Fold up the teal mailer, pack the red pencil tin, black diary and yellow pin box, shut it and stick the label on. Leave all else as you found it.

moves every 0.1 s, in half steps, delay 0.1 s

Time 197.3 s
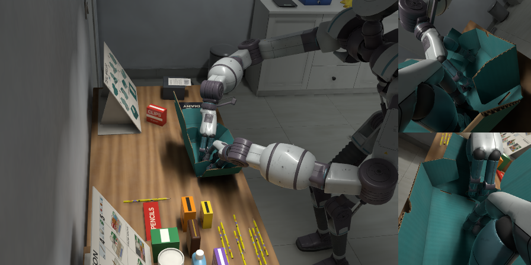C534 R529783633499600500481499402086t521503653i530610655m506609654e580725760 L529777596459590513514521403000t519449652i531432656m506432653e651720513

L494540502
L492534500
Lt505472488i499525489m500509496
hold
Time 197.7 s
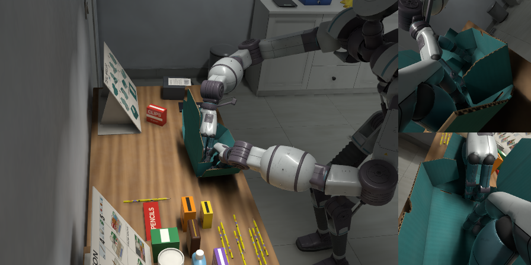C534 R529783633499600500481500402086t521504653i529611655m506610654e580725760 L530780597459590514514521403000t520449652i529432656m506432653e651721514

hold
hold
R498524507
R497498511
R496470509
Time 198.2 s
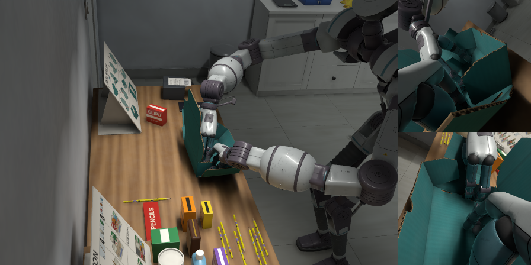C534 R529783634499600500481500402085t521506653i530612655m506612654e580725761 L530780597459590514514521403000t519448651i528431656m505432653e651721514

R494442510t500502500i500498500m500498500
R498424515t500499500i500499500m500501500
R500420525i500499500m500501500e495458526
R499414535m500501500e499452533
